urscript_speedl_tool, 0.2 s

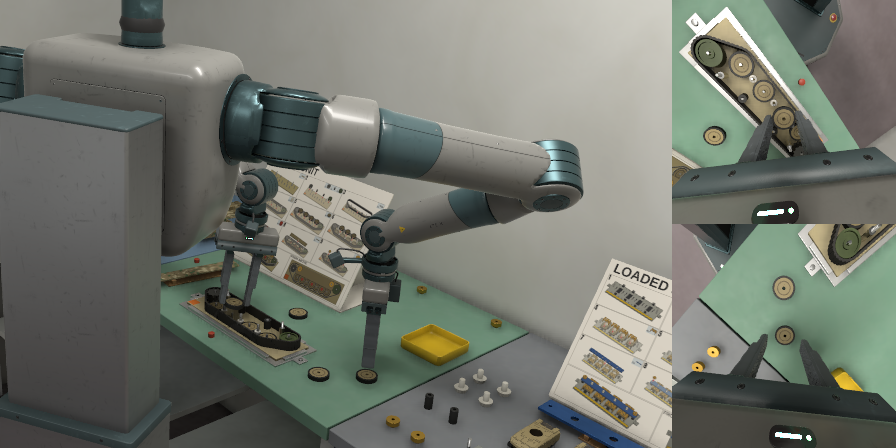R 132 798 1447, 0 100 0, 12 0 99, 60. L -156 796 1643, -14 99 -3, -96 -14 -23, 43. Base. Camera 1658, 3 35 94, 100 -8 0

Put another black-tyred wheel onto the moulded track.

speedl(in_tool([-0.001, 0.003, 0.035, 0.00, 0.00, 0.00]), a=5) # right
rq_move(135) # right
speedl(in_tool([-0.005, 0.000, 0.020, 0.00, 0.00, 0.00]), a=5) # left
rq_move(190) # left
set_base([0.000, 0.000, 0.00])
